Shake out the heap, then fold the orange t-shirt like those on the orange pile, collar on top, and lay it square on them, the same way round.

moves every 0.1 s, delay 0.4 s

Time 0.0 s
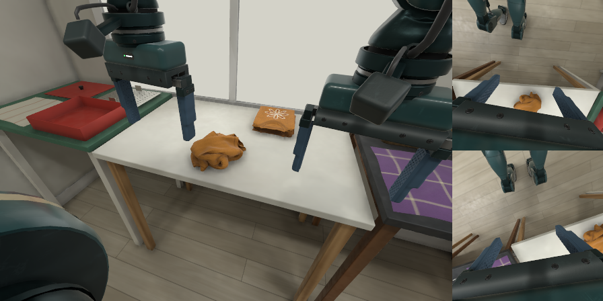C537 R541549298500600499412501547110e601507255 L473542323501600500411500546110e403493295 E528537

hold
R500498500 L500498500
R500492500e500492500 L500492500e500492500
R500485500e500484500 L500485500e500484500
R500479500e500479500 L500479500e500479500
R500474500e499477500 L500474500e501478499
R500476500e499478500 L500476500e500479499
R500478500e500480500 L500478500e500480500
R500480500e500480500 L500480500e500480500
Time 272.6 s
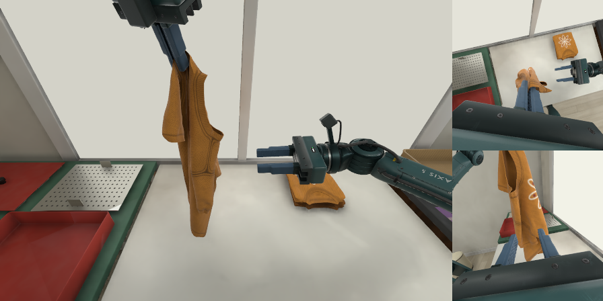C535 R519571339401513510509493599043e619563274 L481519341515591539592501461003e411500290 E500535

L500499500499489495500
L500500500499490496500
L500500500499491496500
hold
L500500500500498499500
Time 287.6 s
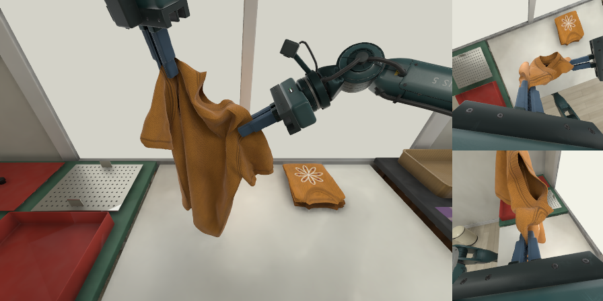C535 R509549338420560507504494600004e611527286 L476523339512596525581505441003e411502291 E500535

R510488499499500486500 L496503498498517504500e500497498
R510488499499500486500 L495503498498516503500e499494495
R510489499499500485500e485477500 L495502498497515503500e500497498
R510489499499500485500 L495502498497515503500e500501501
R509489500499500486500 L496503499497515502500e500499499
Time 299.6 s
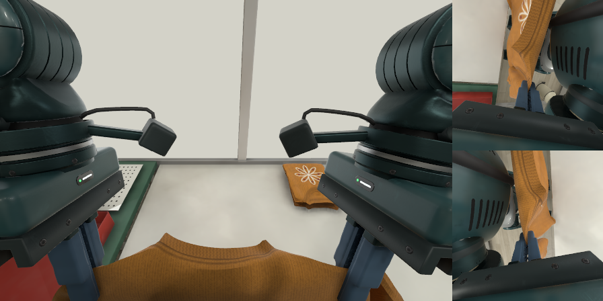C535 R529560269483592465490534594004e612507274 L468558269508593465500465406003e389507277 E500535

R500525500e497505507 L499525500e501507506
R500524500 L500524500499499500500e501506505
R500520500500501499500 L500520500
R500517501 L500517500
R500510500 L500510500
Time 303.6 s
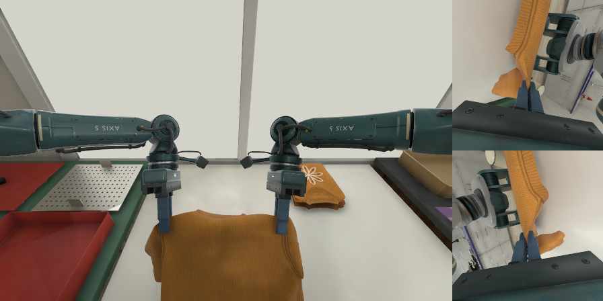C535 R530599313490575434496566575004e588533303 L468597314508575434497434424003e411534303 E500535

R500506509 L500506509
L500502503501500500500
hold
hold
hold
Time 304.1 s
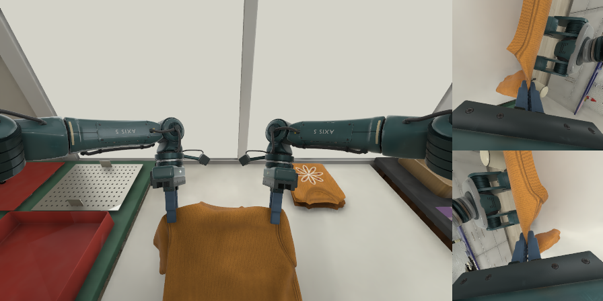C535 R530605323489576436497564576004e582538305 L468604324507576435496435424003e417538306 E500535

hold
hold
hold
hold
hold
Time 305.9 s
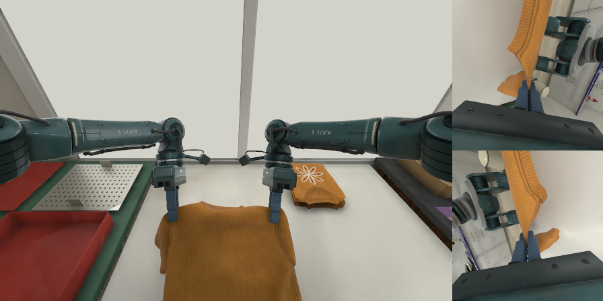C535 R530606324491577437503564577004e582538306 L469605325508577437498437423003e417538306 E500535

R504512507503508490500e492502503 L504504507503497502500
R503512507503506492500 L503505507503497502500
R500511507503504495500 L501504507503498502500
R497511507503502497500 L497505507503498501500
R495510507503501497500 L494505507503498501500
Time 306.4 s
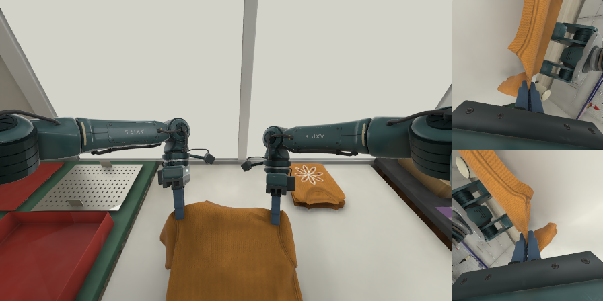C535 R533613327498581441532556576004e578537307 L472607328508580441505440420003e421539307 E500535

R492509507503501497500 L493506507503498502500
R490509507503501498500 L491506507503499502500
R490510507503500499500 L490506507503499502500
R489509507503500499500 L489506507503499502500
R488508507503501498500 L489506507503499502500
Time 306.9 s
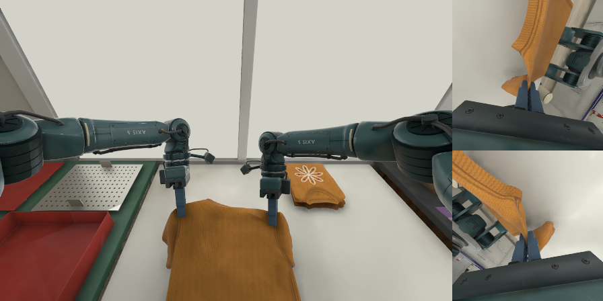C535 R532619331502584445541549577004e572540308 L471610332508584446510445417003e421539307 E500535

R488508506503501498500 L489506506502499501500
R489508505503500499500 L490505506502499501500
R491506505503500499500 L491504505502499501500
R493505505 L493503504502499501500
L496502503
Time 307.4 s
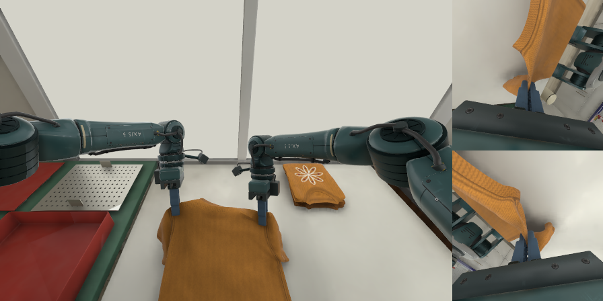C535 R526624335504587450543544579004e565544309 L465613336506587451513450414003e419540307 E500535

hold
R500500500501500500500
R500500500
hold
hold
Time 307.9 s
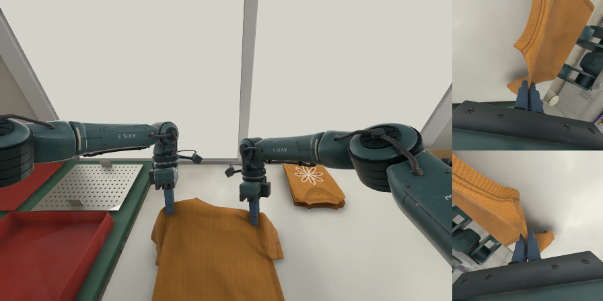C535 R522627337505588453544541580004e561545310 L462615338505588453516453413003e418540306 E500535

hold
hold
hold
hold
hold
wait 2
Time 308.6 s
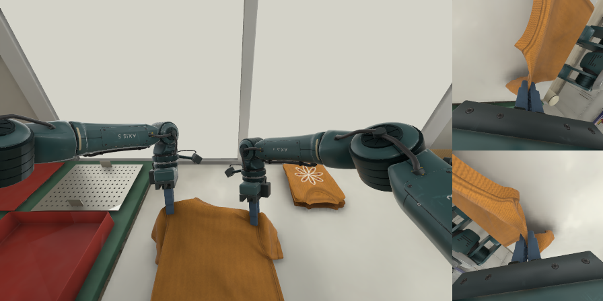C535 R522627337505588453544540581004e562545310 L462615338505588453515453413003e418540306 E500535

R501499503501500500500 L501502503501500501500
R503498507502500500500 L502504507503500501500
R504496509503500500500 L502505509503500500500
R504496510503500500500 L502505510504500500500
R503496511504500500500 L502505511504500501500
R504496511504500500500 L503505512504500501500
R504496511504500500500 L503506512504500501500
R504496511504500500500 L503507512505500500500
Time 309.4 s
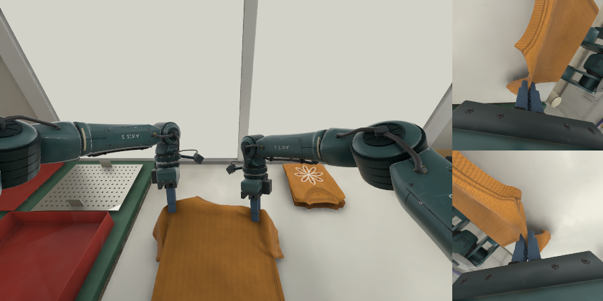C535 R524625341505590457544537582004e562544310 L463617341505590457516457411003e420541307 E500535

R503497510504500500500 L503508510504500500500
R503499509504500500500 L502508509504500500500
R502501508504499500500 L502508509504500500500
R502503508504499500500 L502509508504501500500
R502506507504498501500 L502511506504501499500
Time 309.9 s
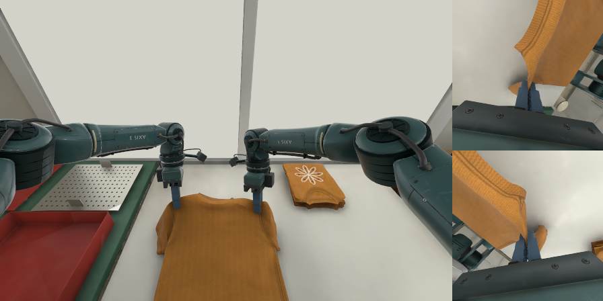C535 R526623346505593464544531584004e563542310 L464620348504593464516464408003e424543308 E500535

R502510506503496503500 L502512506503501499500
R501512505503495503500 L502512507503502499500
R501513506503495503500 L503513506504502499500
R501513506503495503500 L502513505504502499500
R501513505504495503500 L501513505503502499500
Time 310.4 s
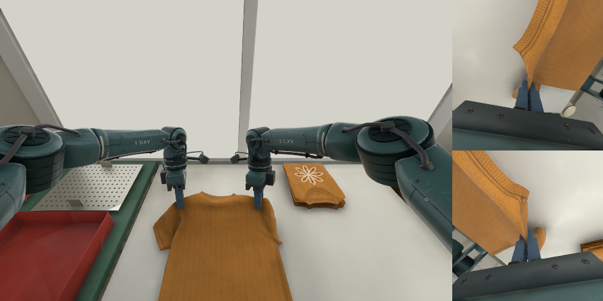C535 R527626350504595470540526588004e563543310 L465626352504595470515470406003e426546309 E500535

R501512505504495503500 L501512506503502499500
R501511505503495503500 L501511505503502499500
R501511505503495503500 L500510505503502499500
R501510505503495503500 L500510505503502499500
R501509505503494503500 L500510505503502500500
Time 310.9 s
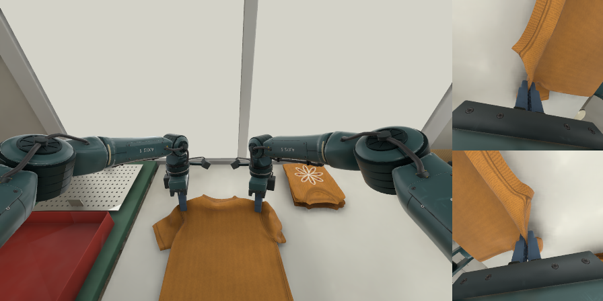C535 R528633353501597476530522593004e564547309 L466633355505597476510475404003e428550309 E500535

R501508504502494502500 L500510505503501500500
R500508504502495502500 L499509505503501500500
R500508504503495502500 L499508504503502499500
R501507503503496502500 L500508503
R500506502502496502500 L500506503502501500500
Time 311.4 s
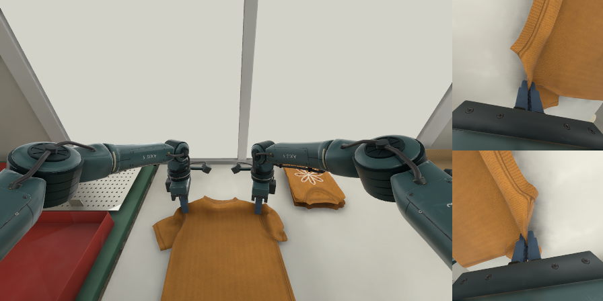C535 R528639356498598481519519596004e565551309 L466638357505598481507481402003e430553309 E500535

L500503502
R500501501
hold
hold
hold
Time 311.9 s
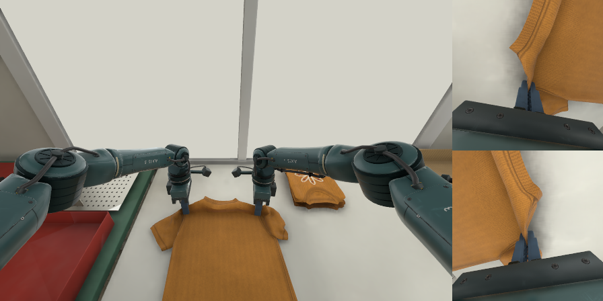C535 R528642357496599484511516598004e565553309 L466642359505599485504484401003e430555308 E500535

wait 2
R501500500 L502500501500501500500
R503500499 L503500502
R504500499 L504501503501501500500
R504500499501500500500e503495501 L504501503501501500500
R505501499 L505501503501502500500
R506501498 L505500503501502499500
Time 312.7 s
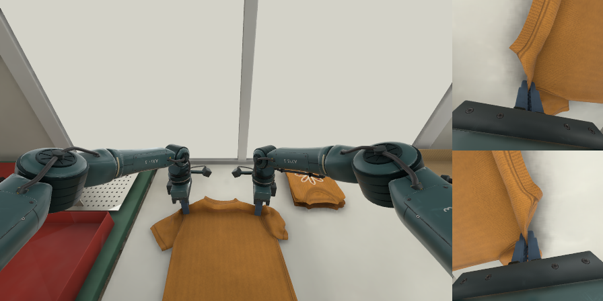C535 R529642357496599484511516598004e566553309 L467642360505599485503484401003e431555308 E500535

R505501498 L505500503
R505500499501500500500 L504501503502501500500
R504500499 L504501502
R504501499 L504500502501501500500
hold
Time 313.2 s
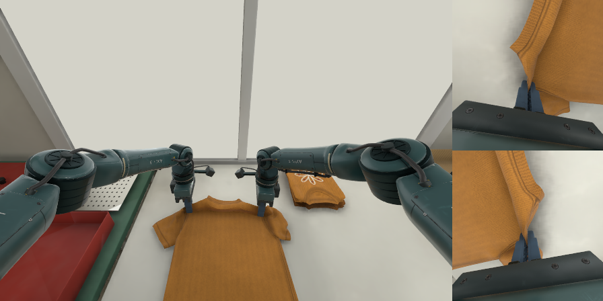C535 R531642356496599485511515598004e568551309 L469642361505599486501486401003e434556309 E500535

hold
R500500500
hold
hold
hold
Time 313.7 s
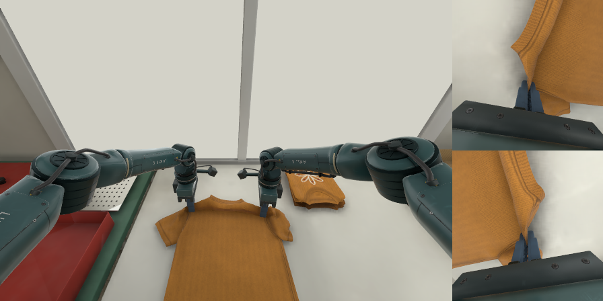C535 R533642356496599486511514598004e570551308 L471642362505599488499488401003e435556309 E500535

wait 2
R500500501501500500505 L500500501500500500506
R500500501501500500516 L500500501501500500517
R500500501501500499500 L500500501
R499499501501500500512 L500499502502500500515
R499499502502500500500 L500499502502500500500
R500499502502500500500 L499499502502500500500
R500498504503500500500 L499498503502500500500
R500497506504500500500 L500497505503500500500
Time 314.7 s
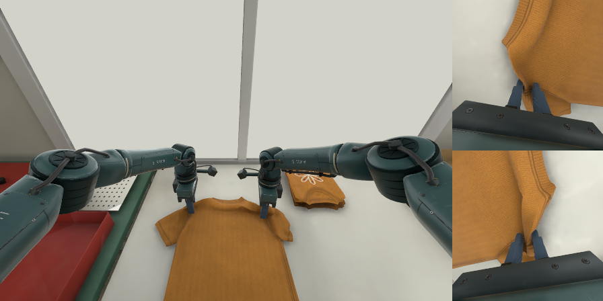C535 R533642356496599488511513599026e570550308 L471642363505599490499490401027e434556309 E500535

R500495508504500500500 L500496507504500500500
R500494509505500500500 L500495507504500500500
R500493509505500500500 L500494506504500500500e498491501
R501492506505500500503 L500493504504500500503
R501490503504501500500 L501491502504498500500
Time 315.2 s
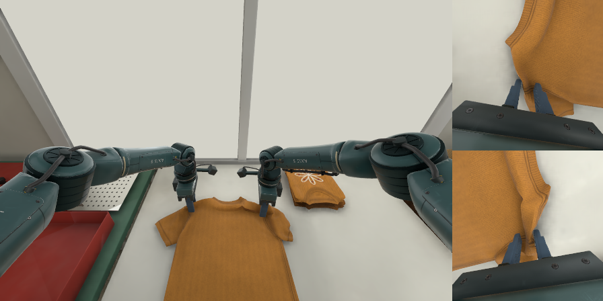C535 R533641359497600494511507599026e571548308 L471641365505600495499495400026e433554309 E500535

R501487502503503500500 L501488500504497500500
R501484501503505500500 L500484499503494500500
R502481501503506500504 L501481497503492500504
R503479500503507501500 L502480497503491499500
R502478500502508501503 L502479497502490499500
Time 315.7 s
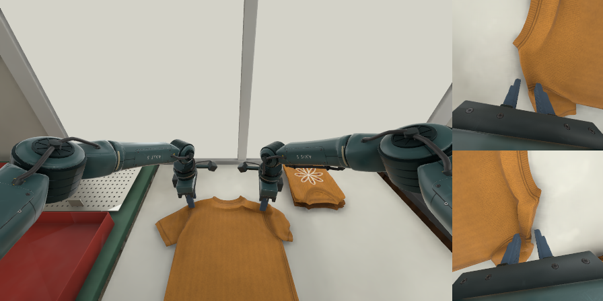C535 R533636362497600502513498599029e573543308 L471636367505600503501503400029e430549309 E500535

R503479500502509501500 L502479496501489499500
R503481500501510501500 L503480495501488499505
R504483500501510501500 L504481493500488500500
R505484499501510501504e511492495 L506482491499488500500
R506485499501511501500e511493495 L507483486499487500500
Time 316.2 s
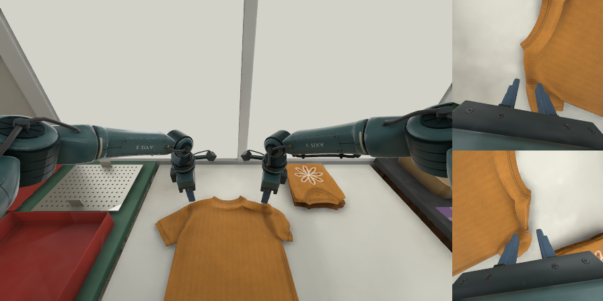C535 R534624362496600508527493596036e578534306 L472625365506600508519507402033e425539308 E500535

R508485499501512502500e511492495 L509483482499486500504
R508485498500513502500 L510483479499485500500e499479496
R509486497500514503504 L511483477499485500500e502477496
R509487497500514503500 L512484476499485500500
R510487497500514503500e513494493 L512485475500485500504
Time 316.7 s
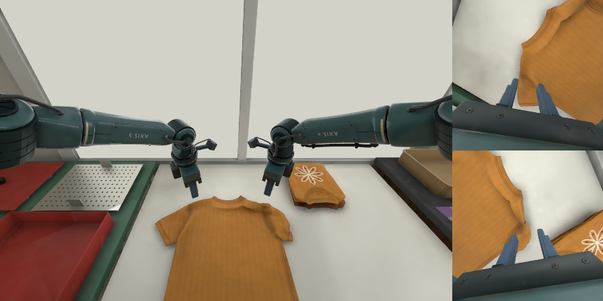C535 R537615362496599511546492588040e584528304 L475615359504600509543506410042e423530307 E500535

R509488498500513502500e513497493 L511486476500486500500
R509489498500512502504e510495494 L510487477499487500500
R507490498500511502500 L509488480499488501500
R505491499500509502500 L507490484500490501500
R503496499 L504494491500494500500
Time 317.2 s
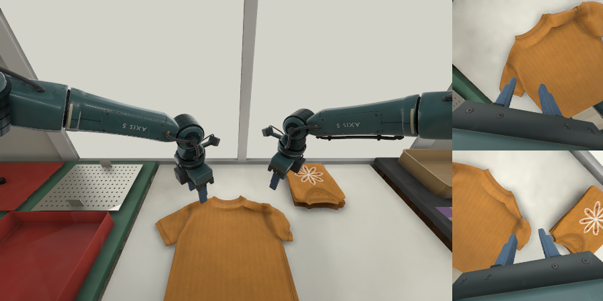C535 R542608361494599513568495573044e590525300 L482606346502600509566506425046e423518304 E500535

hold
R500500500500500500500
hold
L502500499
R501503499500501500500 L507502493500498500500
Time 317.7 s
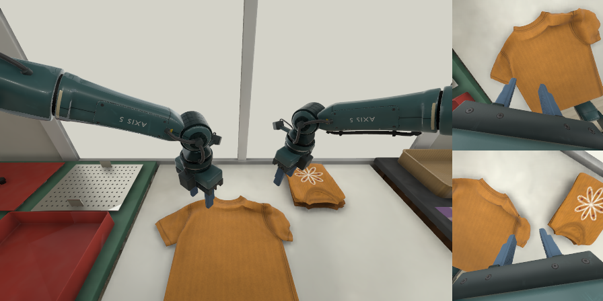C535 R545605360493599514577496564048e593522298 L485602339500600509576506436046e425513303 E500535

R502506498499503500500 L513505487499495500500
R503508497498504501500 L517506483499493500500
R503508498498504501500 L519507480499492500500
R503508497498504500500 L521508478500492500500
R503509496498504500500e503509501 L523508477500491500500
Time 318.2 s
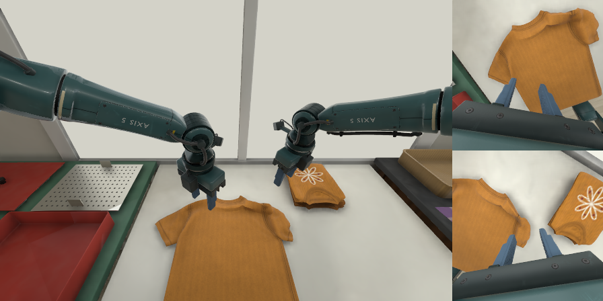C535 R545606359493599514578497562048e593523298 L488603336500600508579505438046e427513303 E500535

R503510496498504501500e505513501 L524508475499490501500
R504511497498505501500e505512500 L525509474499490501500
R504511497498505500500e501507501 L525510474499490500500
R503511496498505500500 L525510474499490500500
R503511496497505501500 L525510474499490500500
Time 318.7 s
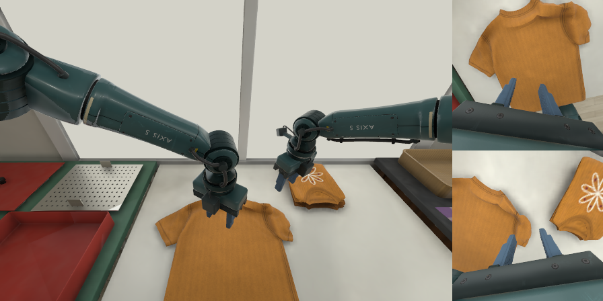C535 R547611358493599510583500556048e595527298 L499607324498600507588505452046e439512304 E500535

R503511496497505501500 L525510474500490501500
R503511497498504500500 L525511475500491501500
R503511497498504500500 L525511476499492500500e526511499
R502511497498504500500 L523511479499492500500e518520503
R501511497498504500500 L522512480500493500500e514527505
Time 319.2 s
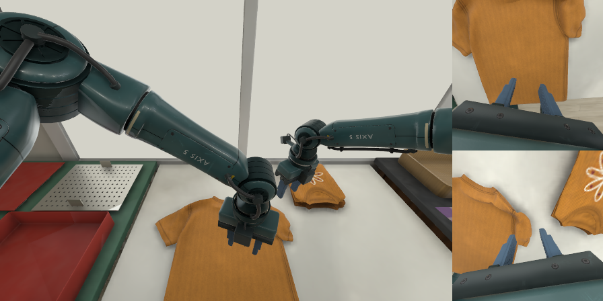C535 R549616356493600506588503547048e595530299 L513613309496600505595506470046e455513304 E500535

R501511497498503500500 L521513481500494500500e513531505
R502511497498503500500 L522514481499494500500e512534504
R502511497498503500500 L523515481499494500500e516536501
R501511498498503500500 L523516481499494500500e515536499
R501511498499502500500 L522517482500494500500e516538497
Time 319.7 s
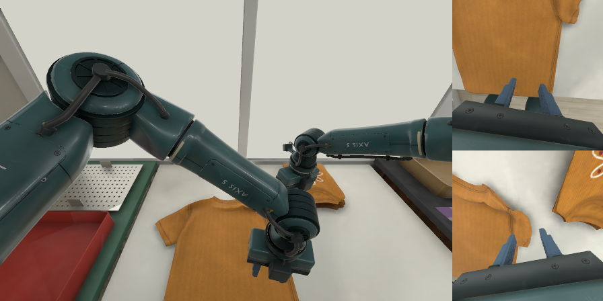C535 R550623354493600503591505541048e595533300 L526619297495600504598506483046e466525305 E500535

R501512497499502500500 L521517483500495500500e516539494
R501512497498502500500 L519517484499496500500e513534493
R501512498498502500500 L516517486499496500500e514530491
R500511499499502500500 L512516490e509525492
R500511499 L508514494500498500500e505524493
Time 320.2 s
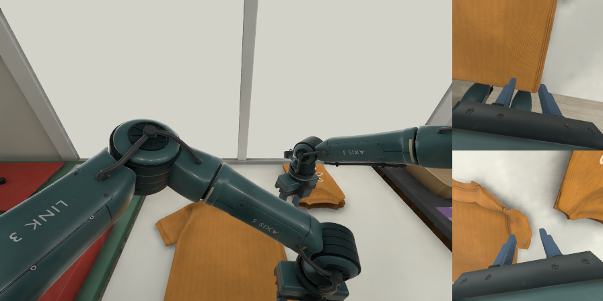C535 R551629352493600500593506536048e594537300 L538628287494600501600507495046e474545304 E500535

R500512499 L504513497e501520495
R500512500 L502512498e501515496
R500512500 L500512499e500512497
R500513499499500500500 L500511499e498509498
R500512500 L500510500e499509498
